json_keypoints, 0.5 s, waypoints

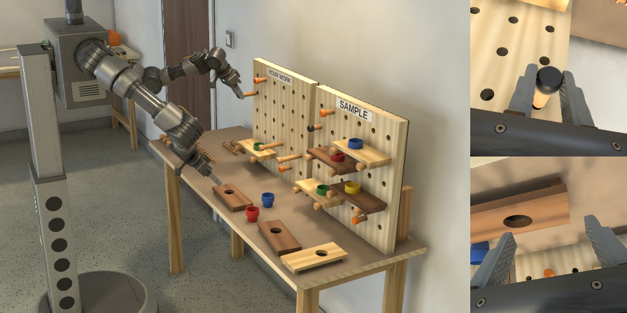R 498 -217 74, 64 1 -77, -1 100 0, 76. L 724 34 326, 54 2 -84, -4 100 0, 25. Base. Camera -311 -2285 1076, 37 85 -38, 92 -40 -1
{"right": {"points": [421.1, -218.1, 165.8, 498.9, -265.3, 73.9, 497.6, -169.2, 73.7]}, "left": {"points": [659.9, 31.3, 427.3, 723.5, 56.5, 326.1, 725.4, 11.1, 326.2]}, "base": [0.0, 0.0, 0.000]}

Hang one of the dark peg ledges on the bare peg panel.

{"right": {"points": [421.1, -218.0, 165.8, 499.0, -264.8, 74.1, 497.6, -169.7, 73.7]}, "left": {"points": [671.0, 30.2, 427.9, 735.6, 44.3, 327.2, 736.6, 22.9, 327.1]}, "base": [0.4, 0.0, -0.001]}
